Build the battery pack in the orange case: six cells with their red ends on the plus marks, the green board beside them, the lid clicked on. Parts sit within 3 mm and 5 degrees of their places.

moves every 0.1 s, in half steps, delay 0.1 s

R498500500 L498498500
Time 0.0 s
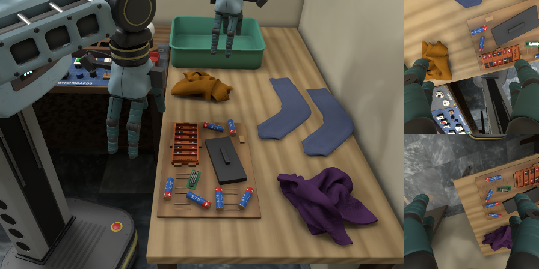C541 R471596369500600500528500596111t519434631i519566631m481566631r481434631e409553325 L517598462500600500472500404112t519566631i519434631m481434631r481566631e467555519

B501497494
B503490480
B505480462
L496498489 B506473447
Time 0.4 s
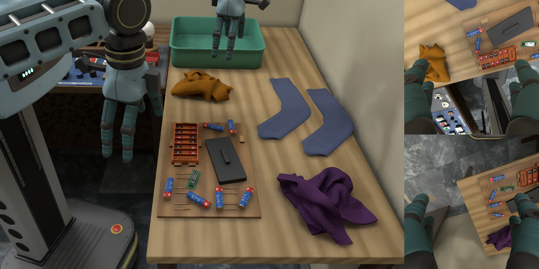C541 R469596364500600499532501595111t519434631i519566631m481566631r481434631e407553323 L518598455500600499468499405112t519566631i519434631m481434631r481566631e468555514

B507470440
B507471443
B506476454
B504485470
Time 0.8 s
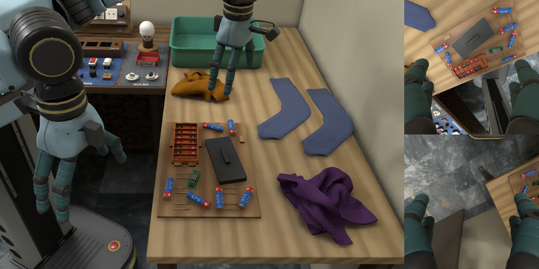C541 R453596334500600501548500588111t519434631i519566631m481566631r481434631e386553307 L517598415500600501452500412112t519566631i519434631m481434631r481566631e478554486

hold
R502496513
hold
hold
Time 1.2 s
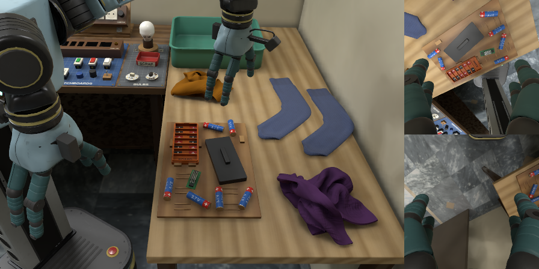C541 R450596331500600500551500586111t519434631i519566631m481566631r481434631e379552303 L516598410500600500450500414112t519566631i519434631m481434631r481566631e481555477

hold
hold
hold
hold
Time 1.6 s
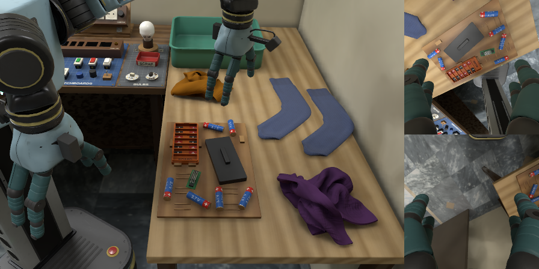C541 R449596330500600500551500586111t519434631i519566631m481566631r481434631e379553303 L516598409500600500449500414112t519566631i519434631m481434631r481566631e481555476

L494504497t500498500i500502500m500502500r500497500
L490512488t500488500i500512500m500512500r500488500
L484524477500502500500t500488500i500512500m500512500r500488500
L481536470500504500500t500489500i500511500m500511500r500489500
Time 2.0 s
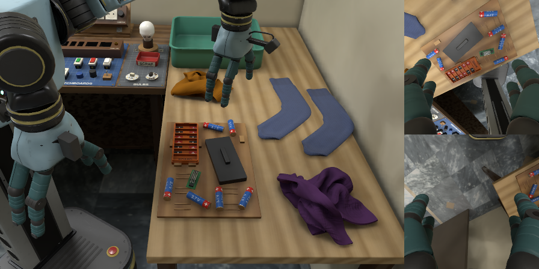C541 R449596330500600500551500586111t519434631i519566631m481566631r481434631e379553303 L515600407500600500449500414098t519556631i519442632m481442632r481557631e481555475

L479546466t500489500i500511500m500511500r500489500
L479550468t500489500i500511500m500511500r500489500
L477554466500502500500t500489500i500511500m500511500r500489500
L477556466498504500500t500489500i500511500m500511500r500489500
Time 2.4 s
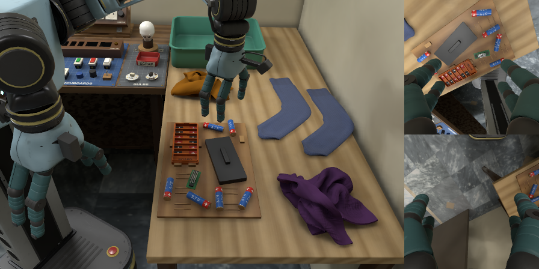C541 R449596330500600500551500586111t519434631i519566631m481566631r481434631e379553303 L512607402500600500448500415076t519545631i519453632m481453632r481547631e482557473

L477560466t500489500i500511500m500511500r500489500
L477562466498504500500t500489500i500511500m500511500r500489500
L479564468t500488500i500512500m500512500r500488500
L477568468500504500500t500488500i500512500m500512500r500488500
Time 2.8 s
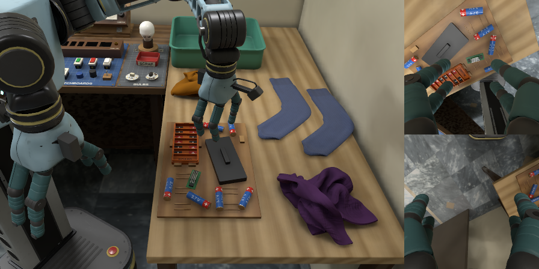C541 R449596330500600500551500586111t519434631i519566631m481566631r481434631e379553303 L508620395499600500446500416047t519530632i519467632m481467632r481533632e484561468

L477568466t500487500i500512500m500512500r500488500e506518466
L477570466t500494499i500513499m500513499r500488499
L479570466498502498500t500495499i500506499m500506499r500494499
L479570468498504498500t500499499i500503499m500503499
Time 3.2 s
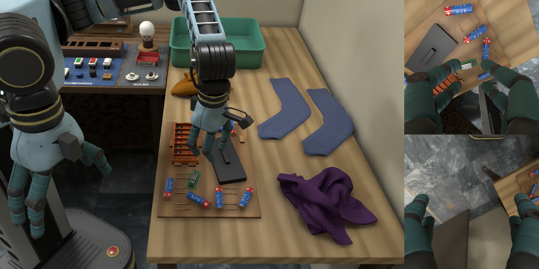C541 R449596330500600500551500586111t519434631i519566631m481566631r481434631e379553303 L504633388500600501445500417023t519519631i519480631m481480631r481520631e485565462

L481568470t500493498i500508497m500508497r500491497
L480562472t500499500i500503500m500503500r500497500
L486548477498502500500t500493498i500512496m500512496r500488496
L488536486t500502501i500498501m500498501r500502501
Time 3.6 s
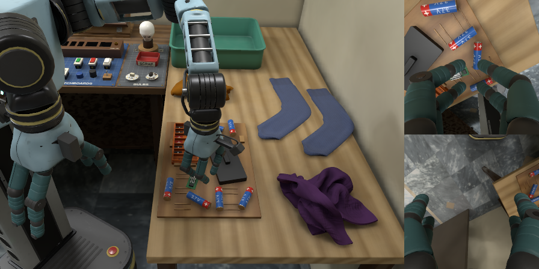C541 R449596330500600500551500586111t519434631i519566631m481566631r481434631e379553303 L501643384500600500443501418015t519516630i519484630m481484630r481515630e486569457

L493520493t500494498i500509497m500509497r500491497
Lt500504501i500495502m500495502r500505502
Lt500503501i500496502m500496502
hold
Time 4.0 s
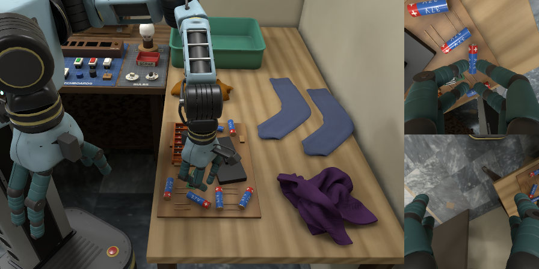C541 R449596330500600500551500586111t519434631i519566631m481566631r481434631e379553303 L500647382500600500443500418013t519515630i519486630m481486630r481514630e486571455

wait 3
L498498502
hold
L497498504
hold
hold
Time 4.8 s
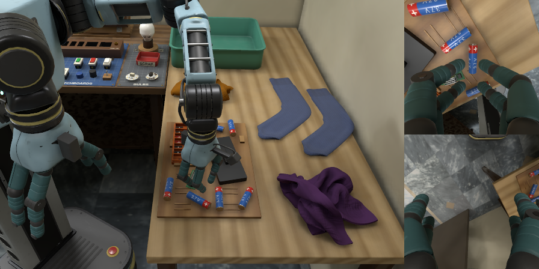C541 R449596330500600500551500586111t519434631i519566631m481566631r481434631e379553303 L500647382500600500443500418017t519517631i519484631m481484631r481517631e486571455

hold
L496520499
L494542497
L496562497
L498566500
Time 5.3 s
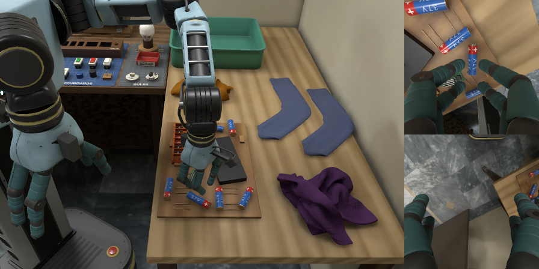C541 R449596330500600500551500586111t519434631i519566631m481566631r481434631e379553303 L500652382500600500443500418017t519517631i519484631m481484631r481517631e486574454

L498556500500500500500
L498540502
L498524502
L498516502
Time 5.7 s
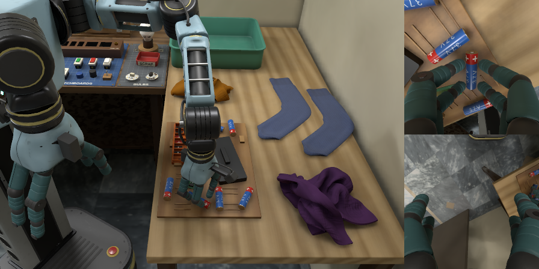C541 R449596330500600500551500586111t519434631i519566631m481566631r481434631e379553303 L500661382500600500443500418017t519517631i519484631m481484631r481517631e486578452

hold
L500504502
hold
Lt500496500i500505500m500505500r500496500
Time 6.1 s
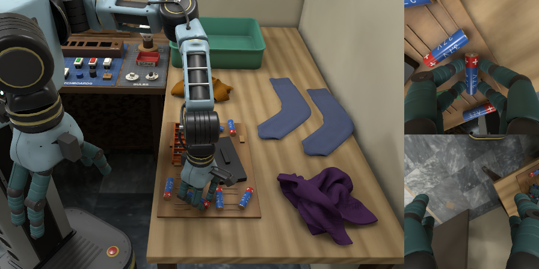C541 R449596330500600500551500586111t519434631i519566631m481566631r481434631e379553303 L500663382500600500443500418017t519517631i519484631m481484631r481517631e486579452

hold
Lt500498500i500505500m500505500r500501500
Lt500498499i500505498m500505498r500495498
Lt500494497i500511495m500511495r500489496
Lt500490495i500516492m500516492r500483493
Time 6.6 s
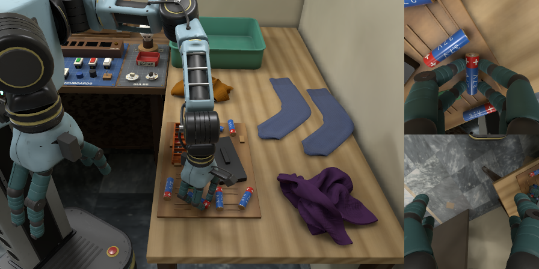C541 R449596330500600500551500586111t519434631i519566631m481566631r481434631e379553303 L500663382500600500443500418014t519516631i519486632m481486632r481516631e486579452

Lt500490496i500515493m500515493
Lm500514494
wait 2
L498480502
L497462504e499476504
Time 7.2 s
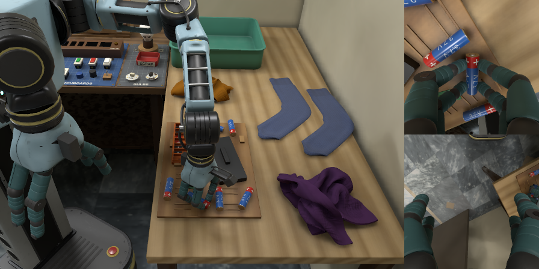C541 R449596330500600500551500586111t519434631i519566631m481566631r481434631e379553303 L500663382500600500443500418011t519515630i519487631m481487631r481515630e486579452

L494450521500496500500
L492456545500490500500
L489470577500482500500
L487486601500474500500
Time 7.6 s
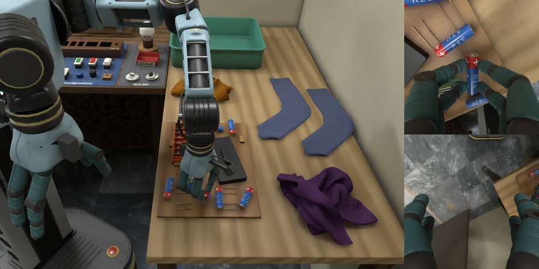C541 R449596330500600500551500586111t519434631i519566631m481566631r481434631e379552303 L499655386500600500446500416011t519515630i519487631m481487631r481515630e487573460

L484496617502472500500
L481500623502470502500
L481498621502470502500
L481498621502470502500
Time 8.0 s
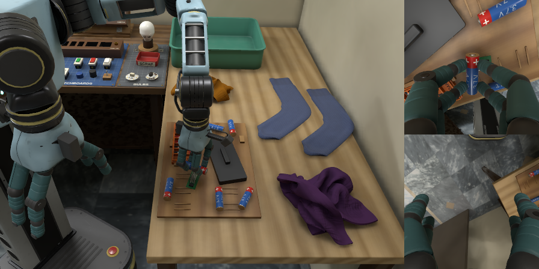C541 R449596330500600500551500586111t519434631i519566631m481566631r481434631e379552303 L497654404500600500459500409011t519515630i519487631m481487631r481515630e486571475

L481500621502470500500
L479500620502470500500
L479500620502470500500
L482500619502470500500
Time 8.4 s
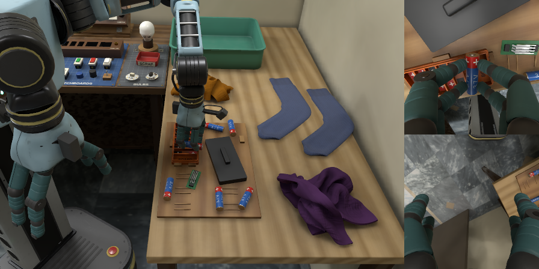C541 R449596330500600500551500586111t519434631i519566631m481566631r481434631e379553303 L494654428500600499479500402011t519515630i519487631m481487631r481515630e476575501

L483500611502472500500
L485500599502476500500
L486500581502480500500
L490500561502484500500
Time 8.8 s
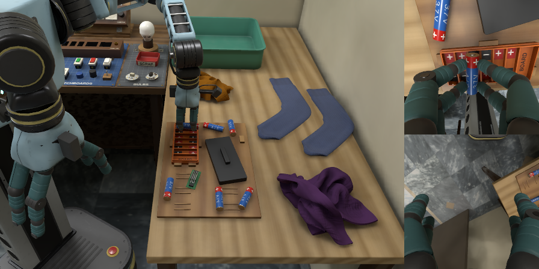C541 R449596330500600500551500586111t519434631i519566631m481566631r481434631e379553303 L491654447500600499495499400011t519514630i519487631m481487631r481515630e462581517

L494500535
hold
hold
hold
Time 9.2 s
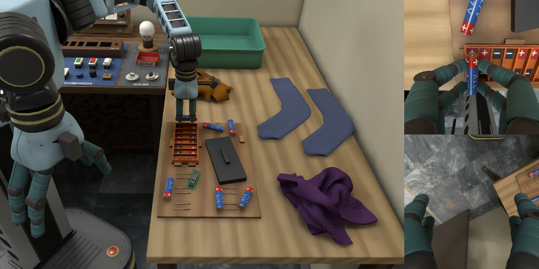C541 R449596330500600500551500586111t519434631i519566631m481566631r481434631e379553303 L490654453500600500501500400011t519514630i519487631m481487631r481515630e458583520

hold
L496508501
L496520499
L496524499
